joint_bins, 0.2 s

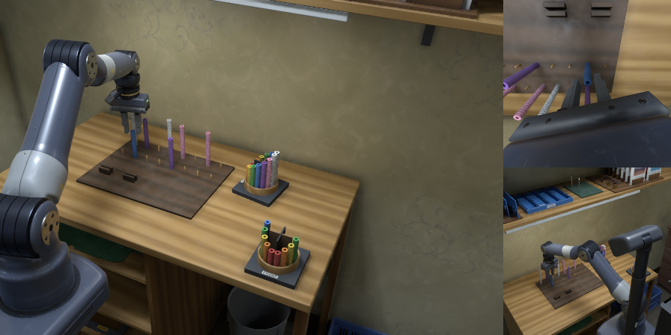R joints -16 59 45 0 75 0, 654 169 112, 0 0 -100, -27 96 0, 28. Torso joints 484. Base. Camera -399 -630 831, 78 29 -55, 38 -93 5

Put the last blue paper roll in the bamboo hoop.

128 128 129 128 127 128 64 128 128 128 128
